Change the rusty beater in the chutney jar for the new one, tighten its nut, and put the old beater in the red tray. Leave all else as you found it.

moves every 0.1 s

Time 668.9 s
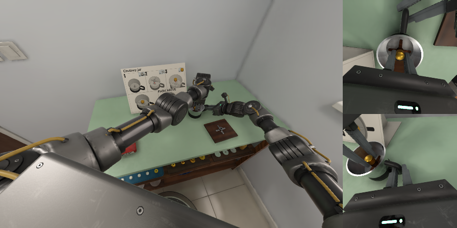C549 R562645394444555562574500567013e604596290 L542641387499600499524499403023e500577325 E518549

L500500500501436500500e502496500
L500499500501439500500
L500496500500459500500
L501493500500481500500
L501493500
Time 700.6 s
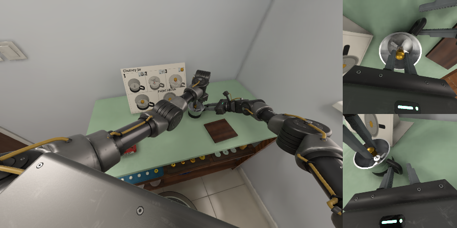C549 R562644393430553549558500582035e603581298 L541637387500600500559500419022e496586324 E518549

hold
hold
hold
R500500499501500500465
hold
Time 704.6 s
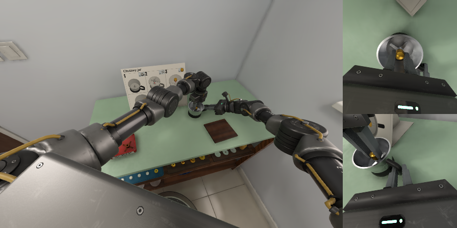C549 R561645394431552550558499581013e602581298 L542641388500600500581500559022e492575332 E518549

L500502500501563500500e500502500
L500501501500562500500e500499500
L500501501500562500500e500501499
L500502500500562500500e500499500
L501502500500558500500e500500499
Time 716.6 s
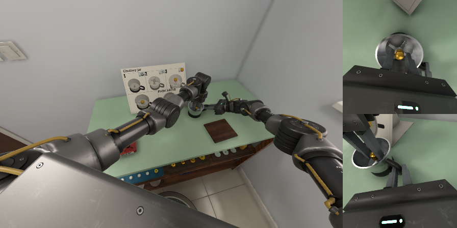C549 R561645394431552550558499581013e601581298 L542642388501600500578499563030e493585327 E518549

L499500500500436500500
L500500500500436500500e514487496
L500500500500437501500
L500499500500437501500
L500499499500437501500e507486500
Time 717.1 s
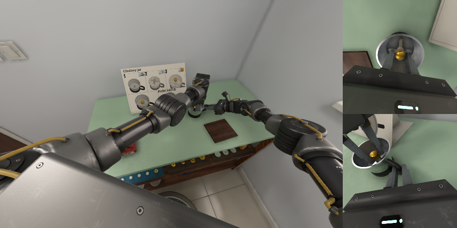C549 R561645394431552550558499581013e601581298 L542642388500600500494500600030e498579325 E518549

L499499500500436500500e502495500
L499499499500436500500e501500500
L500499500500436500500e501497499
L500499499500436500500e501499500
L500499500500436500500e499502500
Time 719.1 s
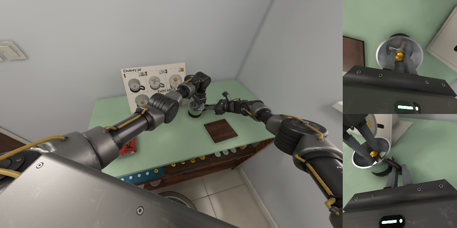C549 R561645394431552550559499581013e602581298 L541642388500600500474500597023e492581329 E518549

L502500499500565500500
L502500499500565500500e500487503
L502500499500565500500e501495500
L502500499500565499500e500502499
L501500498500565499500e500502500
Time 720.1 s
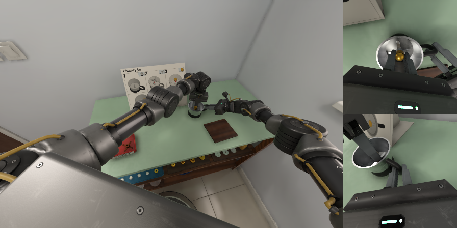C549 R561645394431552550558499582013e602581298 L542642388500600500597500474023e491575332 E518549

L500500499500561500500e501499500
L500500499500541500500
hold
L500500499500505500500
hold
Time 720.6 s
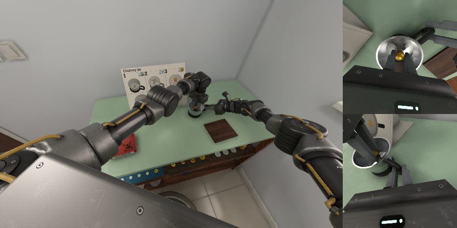C549 R561645394431552550558499582013e602581298 L542642388501600500574499433023e492574332 E518549

hold
hold
L500500499500476501510e500511495
L500500499500453501507
L500500499500437500500
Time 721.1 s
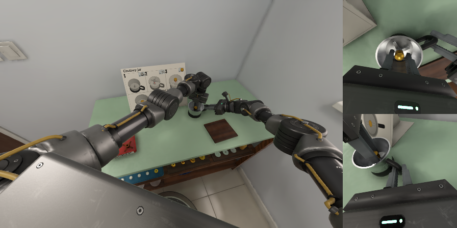C549 R561645394431552550558499582013e602581298 L542642388500600500593500464033e492577331 E518549

L500500499500436500500
L500500500500436500500
L500499500500436500500
L499500500500436501500
L499500500500437501500
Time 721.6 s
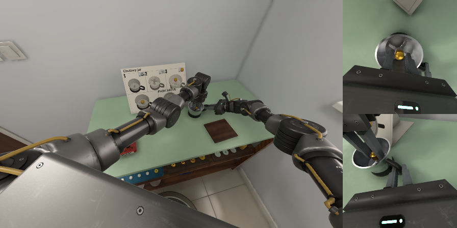C549 R561645394431552550558499582013e601581298 L542642388500600499577500564030e494584327 E518549

L500500500500437501500
L500500499500437500500e512490495
L500499500501436500500
L499499499500436501500e510484498
L499499500500436501500e506487500
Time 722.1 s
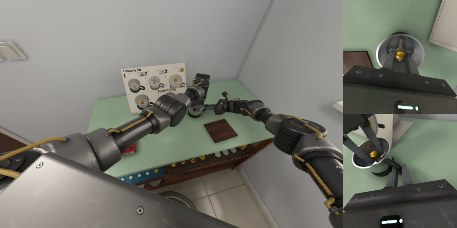C549 R561645394431552550558499582013e601581298 L542642388500600500484500599030e498580325 E518549

L499499500500437501500e502493501
L500500500500436500500e501498500
L500500499500437500500e500501500
L500500499500436500500e500501500
L500499500500436500500e500499500
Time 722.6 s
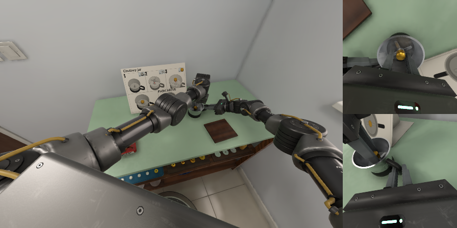C549 R561645394431552550558499582013e601581298 L542642388500600500411500545030e499578325 E518549

L500500500500436500500e500498500
L500499500500443500470e499501500
L500500500500482500500
L500500500500527499500
L501500500500556499500
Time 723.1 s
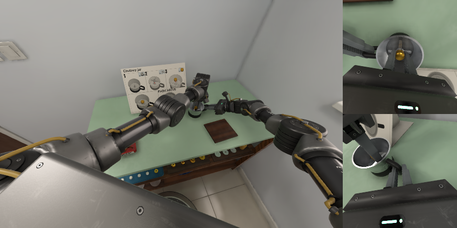C549 R561645394431553550558499581013e601581298 L541642388500600500400500505023e498580325 E518549

L501500500500564499500
L501500499500565500500
L500500499500566500500
L500500499500566500500
L500500500500565500500
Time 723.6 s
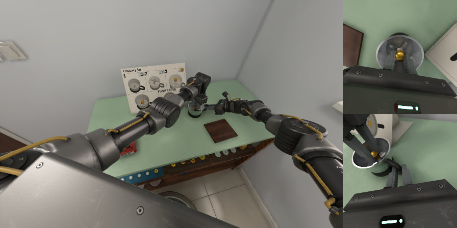C549 R561645394431552550558499581013e602581298 L542642388500600500455500589023e493584327 E518549

L500500500500564500500
L500500500500564500500
L500500500500564500500
L500500500500564500500e499484506
L500500499500564500500e500492503
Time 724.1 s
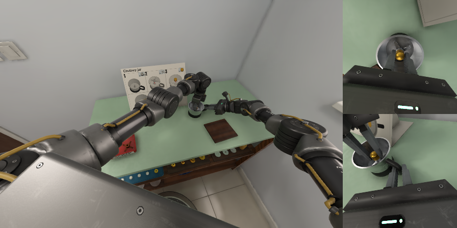C549 R561645394431552550558499581013e602581298 L542642388500600500555500584023e492575331 E518549

L500500499500564500500e500497501
L500500500500564500500e500498500
L500500500500564500500e500501499
L500500500500564500500e500503498
L500500499500564500500e500499500
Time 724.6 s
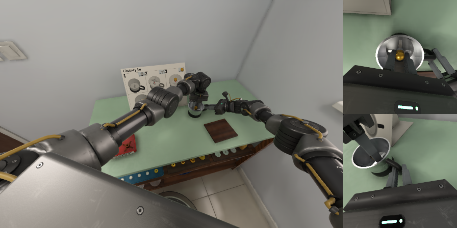C549 R561645394431552550558499581013e602581298 L542642388500600500600500493023e492575332 E518549

L500500500500563500500e500497500
L500499500501559500500
L500499500501540500500e500497501
hold
L501499500500504500500
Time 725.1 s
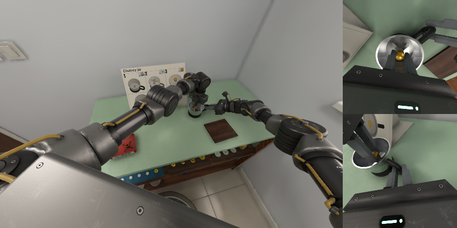C549 R561645394431552550558499581013e602581297 L541642388500600500574499433023e491574332 E518549

hold
hold
hold
L500499500501476500510e500510498
L500499500500453500507e500520494
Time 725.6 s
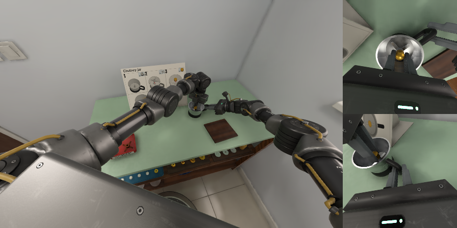C549 R561645394431552550558499581013e602581298 L542642388500600500583499445024e492574332 E518549

L500499500500437500500
L500500499500434501500
L500500499500435501500
L500500499500435501500
L499500500500436500500
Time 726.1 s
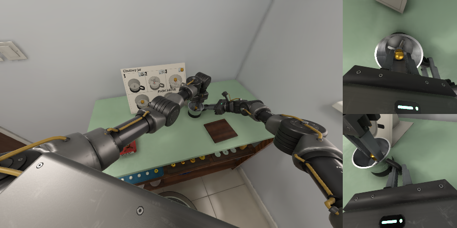C549 R561645394431552550558499581013e601581298 L542642388500600499589500546030e493583328 E518549

L499500500500436500500
L500500500500437500500
L500500499500437501500e512490495
L500499499500437501500
L499499500500437501500
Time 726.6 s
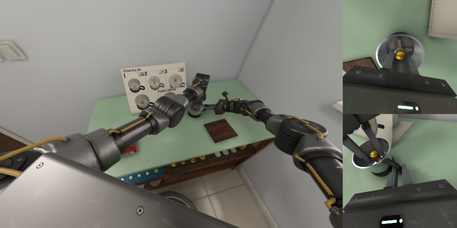C549 R561645394431552550558499581013e602581298 L542642388501600500505500600030e497582325 E518549

L499499500500437501500e507484500
L499499500500436501500e502493501
L500499499500436500500e501500498
L500500500500436500500e500500499
L500500499500436500500e501499500
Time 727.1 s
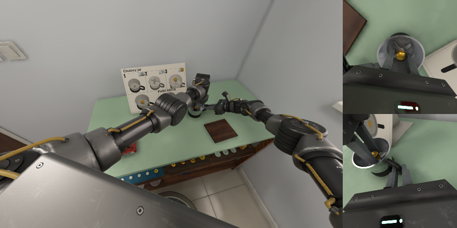C549 R561645394431552550558499581013e602581298 L542642388500600500422500563030e499578325 E518549

L499500500500436500500e500499500
L499499500500437500500e500500500
L499500500500444500470e499502500
L500500500500482500500
L500500500500526500500
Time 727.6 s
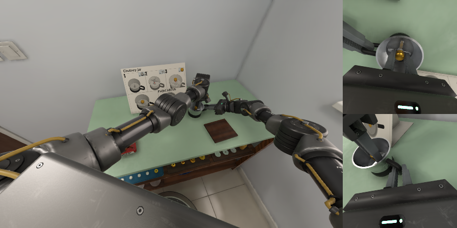C549 R561645394431552550558499581013e602581298 L541642388500600500401500487024e499579325 E518549

L501499500500556499500
L501500500500564499500
L501500500500565499500
L501500500501566500500
L501500500501566500500
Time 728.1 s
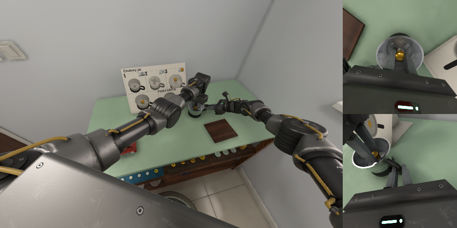C549 R561645394431552550558499581013e602581298 L542642388500600500437500577023e494584326 E518549

L501500500501565500500
L501499500500566500500
L501499499500565500500
L501499499500566500500
L501499499500565500500e499482506
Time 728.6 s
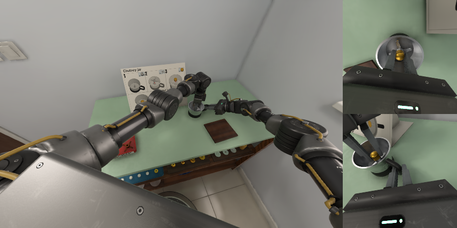C549 R561645394431552550558500581013e602581297 L541642388500600500536500593023e492578331 E518549

L501499499500565500500e500491502
L501499499500564499500e500496501
L501499499500565499500e500498501
L501499499500565500500e500497500
L501499499500565500500e500500499
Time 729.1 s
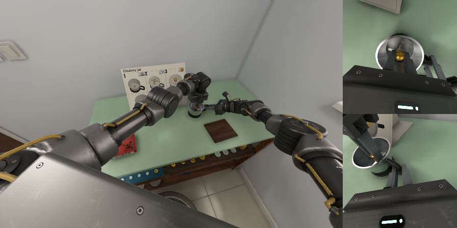C549 R561645394431552550558500581013e602581298 L542642388500600500599500516023e492575332 E518549

L501499499500565500500e500500499
L500499499500566500500e500496501
L501499500501562500500e500499500
L501499500500543499500
hold
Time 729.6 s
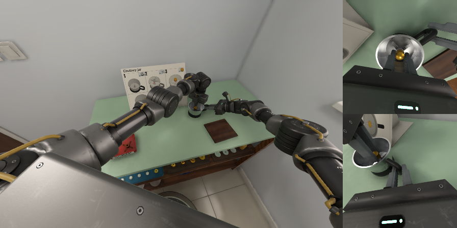C549 R561645394431552550558500581013e602582297 L541642388500600500578500437023e492575332 E518549

L501500499500506500500
hold
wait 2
R498499500499499500522 L501499499500501500514
hold
hold
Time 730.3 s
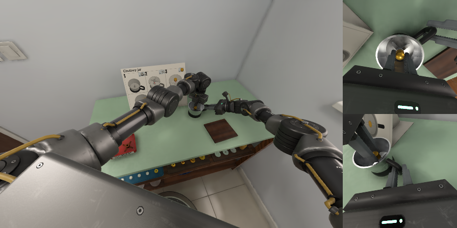C549 R561645394430552549558500582021e601581298 L542642388500600500575500434030e492574332 E518549

R499500499500500500500
hold
hold
R504497498 L500493501501500499500e496507500
R510491493 L499480501502498498500
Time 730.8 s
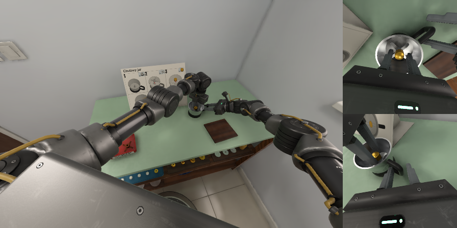C549 R560645394430552549558500582035e602581298 L542642388500600500574500433037e492575332 E518549

R515483490499500499500 L498471501505496495500
R516478488499500498500 L498470501508492492500
R516471488497500496500 L493475503510489490500
R516465488495500493500 L487476508510487489500
R516458489493500491500 L479476513510486489500
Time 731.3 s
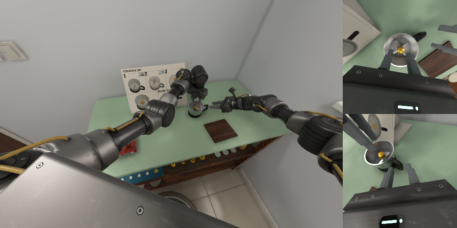C549 R568634389433557548558500581035e615571293 L540629389512598514582498443037e488590328 E518549

R515457488493500490500 L472475518509486489500
R514460489493500491500 L469477519507486490500
R513465490494500492500 L471481518505488491500
R509475493495499494500 L479487513504492494500
hold
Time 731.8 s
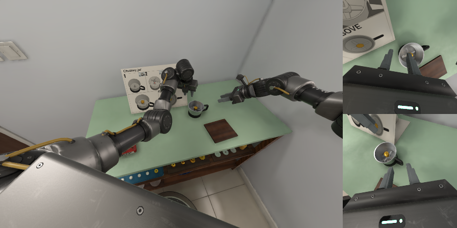C549 R575617384442570542558499581035e621553292 L527619397523593528591490460037e485598325 E518549

R501496499
hold
hold
L500499500
hold
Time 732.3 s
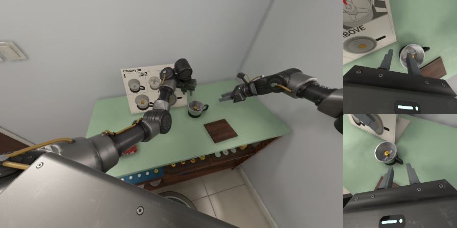C549 R575616384443571541558500582035e620551292 L526619398523593529591490461037e485598325 E518549

hold
R499500500 L500499500
hold
hold
hold
hold
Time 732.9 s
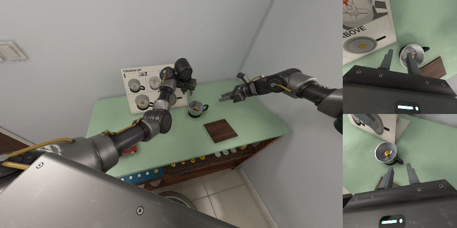C549 R575616384443571541558500582035e621551292 L526618398523593529591490461037e485597325 E518549

hold
hold
hold
L500500500
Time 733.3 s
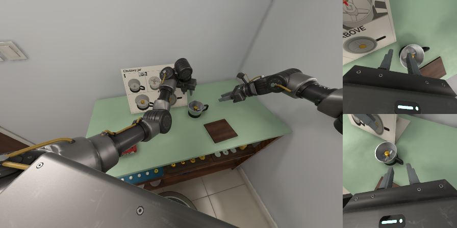C549 R575616384443571541558500582035e621551292 L526618398523593529591490460037e485597325 E518549

done
